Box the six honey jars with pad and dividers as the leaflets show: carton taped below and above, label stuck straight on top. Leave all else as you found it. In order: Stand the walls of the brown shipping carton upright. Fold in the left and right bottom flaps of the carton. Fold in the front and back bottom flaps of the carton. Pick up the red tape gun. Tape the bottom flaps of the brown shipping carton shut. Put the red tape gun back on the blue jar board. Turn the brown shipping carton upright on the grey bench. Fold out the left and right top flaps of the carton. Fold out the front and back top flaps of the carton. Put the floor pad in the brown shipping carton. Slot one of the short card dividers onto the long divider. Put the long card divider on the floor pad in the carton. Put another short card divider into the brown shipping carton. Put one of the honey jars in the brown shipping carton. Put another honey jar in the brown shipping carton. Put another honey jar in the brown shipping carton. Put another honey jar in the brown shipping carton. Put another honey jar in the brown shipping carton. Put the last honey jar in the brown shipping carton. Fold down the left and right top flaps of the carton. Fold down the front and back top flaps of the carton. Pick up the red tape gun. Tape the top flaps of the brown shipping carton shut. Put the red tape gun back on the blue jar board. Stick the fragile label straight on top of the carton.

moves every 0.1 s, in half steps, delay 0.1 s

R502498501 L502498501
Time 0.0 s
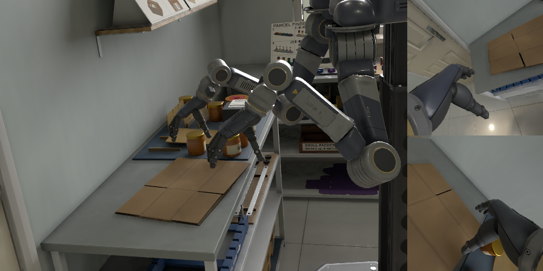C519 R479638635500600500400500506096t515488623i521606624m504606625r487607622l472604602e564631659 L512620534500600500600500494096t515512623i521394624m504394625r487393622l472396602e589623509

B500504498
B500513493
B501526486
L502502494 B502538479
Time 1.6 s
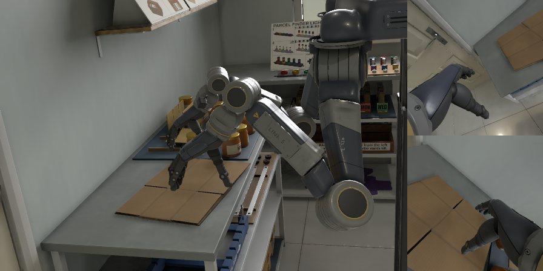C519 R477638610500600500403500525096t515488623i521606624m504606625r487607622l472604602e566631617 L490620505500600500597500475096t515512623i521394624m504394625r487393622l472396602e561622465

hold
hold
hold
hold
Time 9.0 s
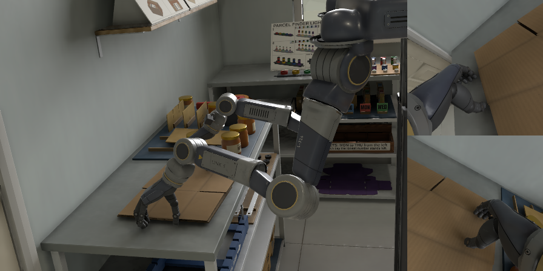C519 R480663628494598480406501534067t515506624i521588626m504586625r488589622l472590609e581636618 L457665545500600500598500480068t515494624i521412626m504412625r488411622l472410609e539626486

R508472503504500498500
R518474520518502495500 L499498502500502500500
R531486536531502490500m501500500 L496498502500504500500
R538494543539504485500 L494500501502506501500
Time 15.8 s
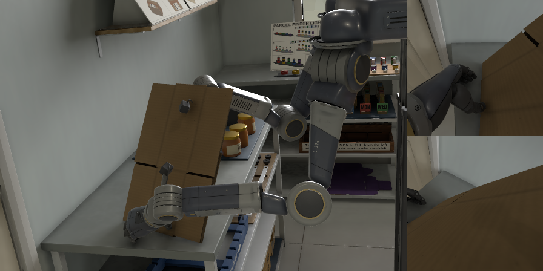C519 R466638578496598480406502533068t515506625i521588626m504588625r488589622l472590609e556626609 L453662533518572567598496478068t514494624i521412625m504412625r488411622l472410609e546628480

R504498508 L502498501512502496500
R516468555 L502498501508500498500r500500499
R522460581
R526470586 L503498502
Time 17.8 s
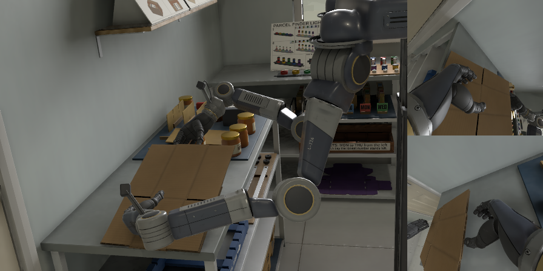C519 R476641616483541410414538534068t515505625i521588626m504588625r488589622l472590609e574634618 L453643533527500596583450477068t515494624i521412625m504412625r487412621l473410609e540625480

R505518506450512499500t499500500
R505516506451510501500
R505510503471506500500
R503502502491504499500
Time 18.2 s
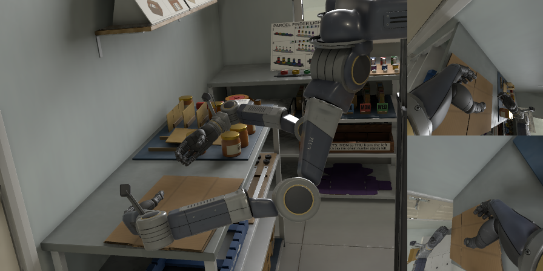C519 R477644618475504403416549524069t515505625i521588626m504589625r488589622l472590609e577635617 L453643533527500596583450477068t515494624i521412625m504412625r487412621l473410609e540625480

hold
hold
R509502511523494501500 L501500491479506513500e492486483
R516504523545490502500 L499502480459512525500e489478470
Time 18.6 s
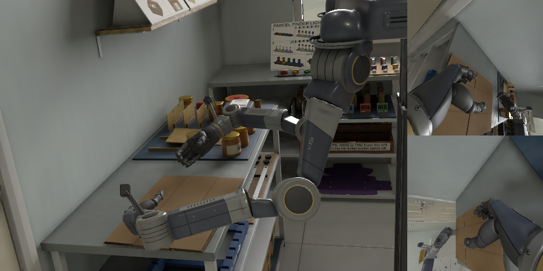C519 R477644618473500404417551523069t515505624i521588626m504589625r488589622l472590609e577636616 L453644533527500596583450477068t515494624i521412625m504412625r487412621l473410609e539625480

R518502527552490502500 L498502474451514529500
R519504525553488500500 L499504477449514528500
R519504525552488499500 L499504477449514528500
R517504524550490501500 L500506478451516529500
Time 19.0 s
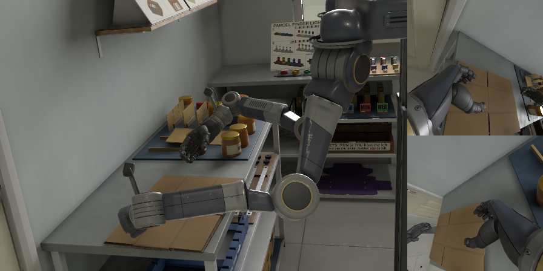C519 R481646624481535408415540533068t515505624i521588626m504589625r488589622l472590609e577635619 L452646527532538587591461484068t515494624i521412625m504412625r487412621l473410609e538620474

R517504524552490502500 L499506480452516528500e499482477
R519506522553488500500 L499506480452514528500e499484477
R520506521552488499500 L502506479451514529500e504488481
R520506521550490501500 L502508482451514529500
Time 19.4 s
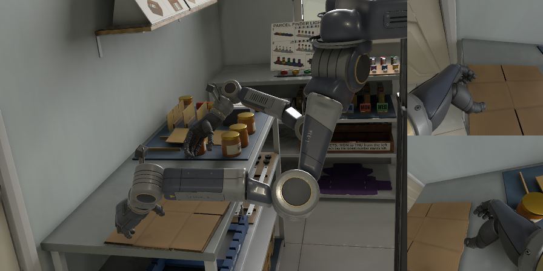C519 R484649630487569428412525539068t515505624i521588626m504589625r488589622l472590609e577635619 L451649521528574562596476485068t515494624i521412625m504412625r487412621l473410609e538617470

R518506520550490501500 L502508482452514528500
R519508518550490501500 L502510482452514528500
R516512516545490502500 L502512482453514526500
R513518513536492500500 L503516488457512524500
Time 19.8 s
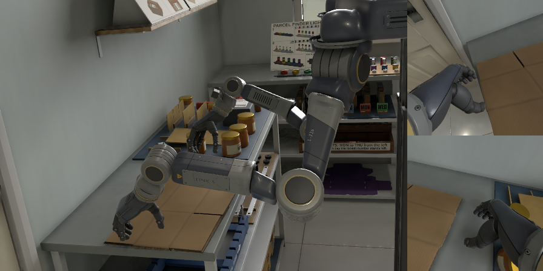C519 R489652635492591459408509539068t515505624i521588626m504589625r488589622l472590609e581636618 L451652516514595527598491480068t515494624i521412625m504412625r487412621l473410609e540616467

R510524510526494501500 L505524493469510517500e511504498
R507528505517496500500 L504530498479506513500e509506501
R504532501 L504536501488502507500
R502534497 L505540506
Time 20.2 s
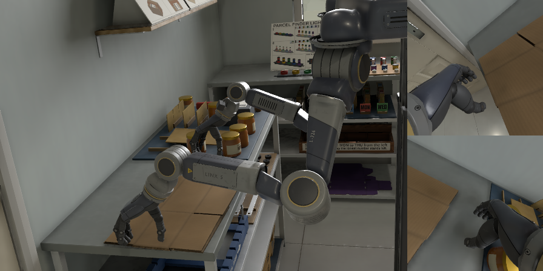C519 R491657638493598480407501536068t515505624i521588626m504589625r488589622l472590609e586637616 L451658513501600502597499474068t515494624i521412625m504412625r487412621l473410609e543617467

R501534498 L505534513
R501534498 L510524521
R501520498 L512510528
R501506498502500501500 L515502532
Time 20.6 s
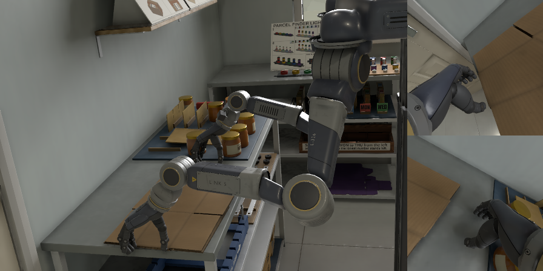C519 R491665638494598480407501536068t515505624i521588626m504589625r488589622l472590609e589638615 L452665515500600500597500474068t515494624i521412625m504412625r487412621l473410609e545620469

Rm500500501 L515498535500498500500
L515498535
L515500535500498500500
L515498535
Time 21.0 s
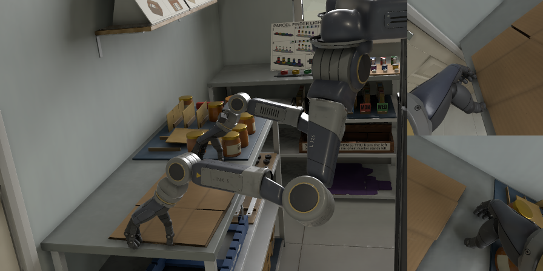C519 R490665638493598481407500536068t515505624i521588626m504588625r488589622l472590609e589638615 L455666523500600500597500475068t515494624i521412625m504412625r487412621l473410609e545623472

L513498533500498500500e493504510
Rm499500500 L513500533e493502510
L511500527500498500500e496504509
L509500518e497504508
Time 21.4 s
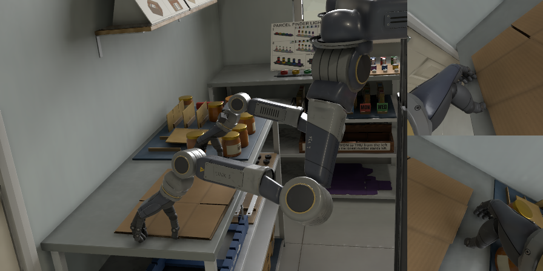C519 R490665638493598481407500536068t515505625i521588626m504588625r488589622l472590609e589638615 L457666530500600500597500477068t515494624i521412625m504412625r487412621l473410609e544624475

L505502511t500500501e499502504
Rm500500501 L502502504e499500502
L502502501
hold
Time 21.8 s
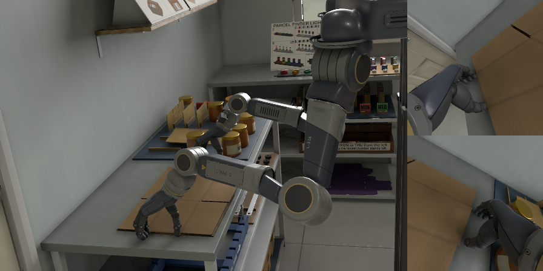C519 R490665637493598481407500536068t515505624i521588626m504588625r488589622l472590609e589638615 L458666532500600500597500477068t515495625i521412625m504412625r487412621l473410609e544624476

hold
R503502499498500499500 L503504499
R503502495497500498500 L503506499500500500500
R505502493497502498500 L503510499
R504502491m501499500 L503512499t501500499m500500501
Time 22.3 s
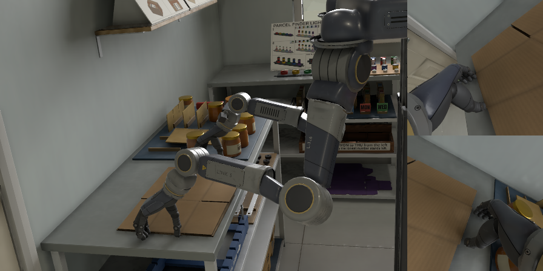C519 R491665637493598480407501536069t515505624i521588626m504589626r488589622l472590609e589638615 L458666533500600500597500477068t514495625i521412625m504412625r487412621l473410609e544625476

R500500486499500497500 L507512507
R496500478 L510514517
R493498476 L512514525t502499500
R492496473 L514514529501502498500
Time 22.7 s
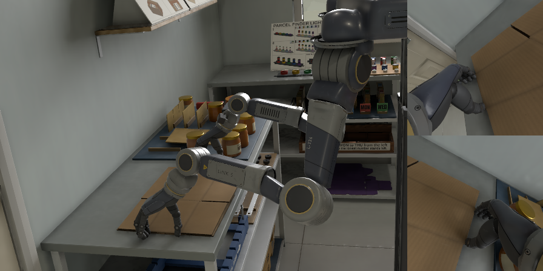C519 R491665634494598480407502537068t512505624i520588625m504588625r488589622l472590609e589638615 L458666533499600500598501478069t512495624i520412625m503412625r487412621l473410609e544625477

R491496467t505500500 L515516535t506499501i502501500
R489494463i504499500 L516516540t509499501i504501500
R490490462t511499501i506499501 L518516541t512498501i506501500
R488486460t514498501i508498501 L519516542t515498502i508501501
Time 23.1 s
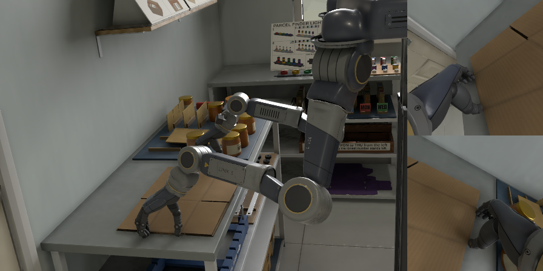C519 R490665632495598482408502539067t505507623i515590625m504588625r488589622l472590609e589638615 L459666535498600498598502480069t506495623i515411625m503412625r487412621l473410609e544626479

R487484459t517498501 L520516545t517498502i509501501m502499501
R488482458t519497501i510496500 L520516545t520498501i510502501
R489482456t522497501 L522518546t522498501i511502501m501500500
R489482456t524497501i511495501 Lt524498501i512503501m501500500
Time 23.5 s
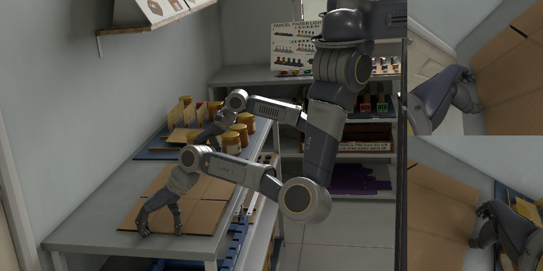C519 R490661632495598482408502540067t504507623i515590625m503589625r488589622l472590609e588638615 L459666535497600497598502481068t505494623i515411624m503412626r487412621l473410609e544626479

R491482457t526497501i512495501 L520518545t526498501
R489484459t528497501i512494501 Lt528498501i513504502
R489490459t529497500i513494501 L517516538t530498500i513504501
R489496459t529498500 L514516529t530498500i514504501
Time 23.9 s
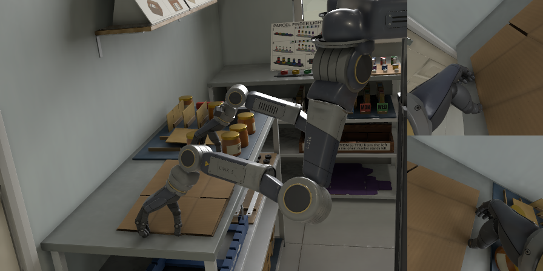C519 R490657632495598483408502540068t507506624i516589625m504588626r488589622l472590609e586638615 L459666535498600497598502481068t506494624i516411625m504411626r487412621l473410609e544626479

R491492457t529498500i512494501 L513514521t529497500i513505501e501498496
R489482456t529498499i512493501 L511514515
R488470453 L511512512508506496500t525496499i510505500
R489458449t527499498 L510512514511506495500
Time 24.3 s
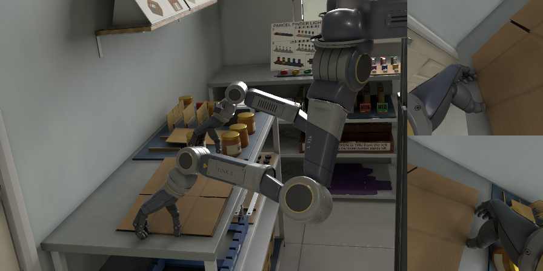C519 R489654632495598482408502540069t512505624i521588625m504588626r488589622l472590609e585637616 L458666532498600498598501479069t515495624i523411626m504412626r487412621l473410609e544625477

R486454439t526501499i509495500 L510510514516506494500i507505500
R484454431 L512508518520504492500
R482456417 L511506522526504491500
R479458420t520502499i507497500 L511504520528504490500
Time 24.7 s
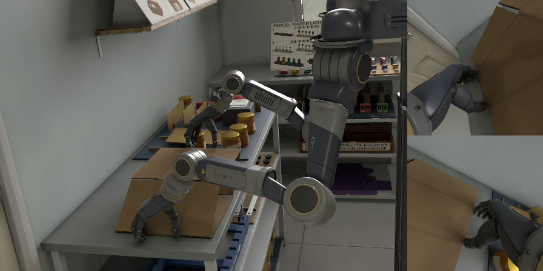C519 R487643626494598481408501538069t519503624i525585625m505588626r488589622l472590609e579636617 L457666529501600507598500479068t518494624i525412625m505411625r487412621l473410609e546625475

R478474412t519504499 L511502520530504489500t518497499m499501500
R478488408t517505500i505499501 L510500521532504488500t517497499i504505501
R478484427t506504500i497503500 L504498505532502488500t508498499i498500500
R481476432t499502500i493504500 L504496498535500488500t502500500i493497500r500499501e506496492
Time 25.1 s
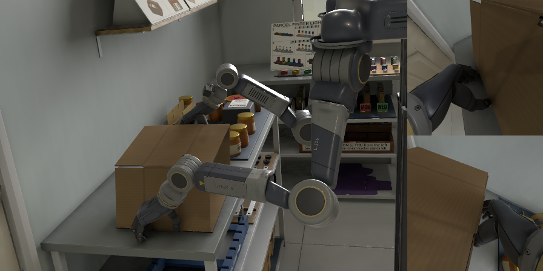C519 R482636609495598479407503536065t535506624i530584626m505588626r488589622l472590609e571634615 L458665531508596527597499476063t530492624i529416626m504413625r487413621l473410609e548625474

R483480433t498500501i493504500 L504496498535500488500t500501500i493496499
R483488433t497499501i495502500e472486491 L504496498535500488500t499502500r500499501
R480496433t496498501 L504498501533500487500t498503500r500499501
R481502436t495499500 L502498501533500487500t498503500
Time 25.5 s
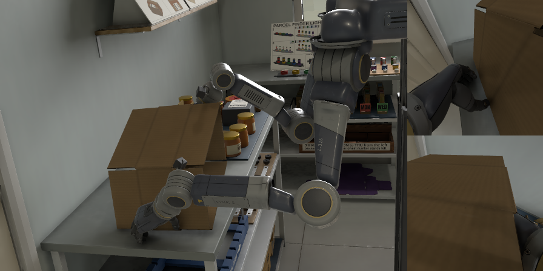C519 R478633594495598480407502536067t529506625i522588626m505588626r488589622l472590609e565631613 L458663531514585550597498476066t526493624i522412625m504412625r488411621l473410609e549625473

R483508440t493499500 L502498501532500488500t496502500
R483514443t492499500 L503498499528500490500t495501500
R486518447 L503498499523500491500t493501500
R486524449t494500499 L503498499516502494500t493500500
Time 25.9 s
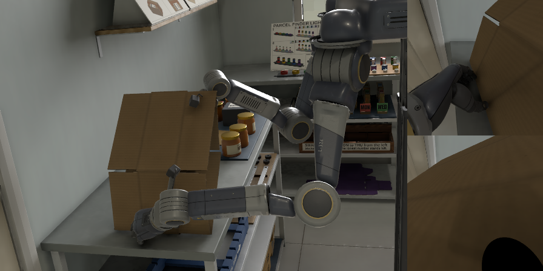C519 R473635581495598480407502536068t520505625i521588626m505588626r488589622l472590609e561629609 L458662531520571568597496475068t520495624i521412625m504412625r488411622l473410609e549626475

R488530450t495500499 L503498502511500495500t495500500
R490528462t496500499 L503498502508500496500
R504498505
R517468553t499500500 L502498501503500499500r500501499
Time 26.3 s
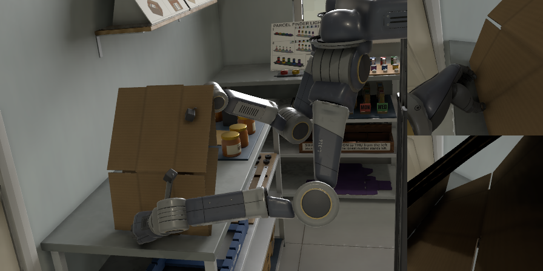C519 R471641571495598480407502536068t514505624i521588626m505588626r488589622l472590609e560627606 L458661531523565573597495474068t514495624i521412625m504412625r488411622l473409609e549626476

R525460580 Lt501500500
R529468585t501500501 L502496501502500497500l498500500
R529482588 L500486500514496483500
R528492590t501500500 L499474497527492468500
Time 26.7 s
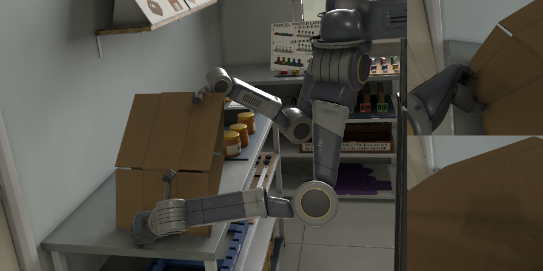C519 R476633588494598480407502536068t514505625i521588626m505588626r488589622l472590609e562629610 L458661531524562575596493475068t515495624i521412625m504412625r488412621l473409609e548626476

R531502596498500499500 L498468496533490462500e477486491
R531510596496502499500 L498466496534490460500l501500500e478486493
R524512572480506501500 L502466497534490460500e482490498
R514514543464508500500 L501466498534490460500
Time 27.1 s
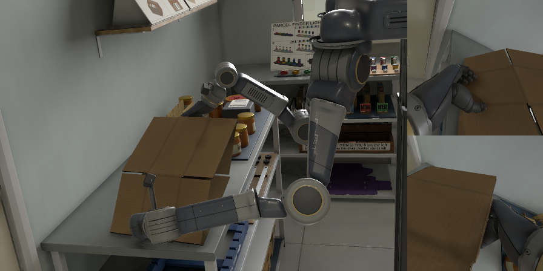C519 R482635608494597476407503537068t515505624i521588626m505588626r488589622l472590609e570633615 L458653531532533589593471477068t515495624i521412625m504412625r488412621l472409609e544624474

R507514524454510500500 L501468498534490460500
R504514515450512502500 L503472499530490463500
R504516512448512501500 L503482499519494476500
R505516513448512501500 L503492499507498493500
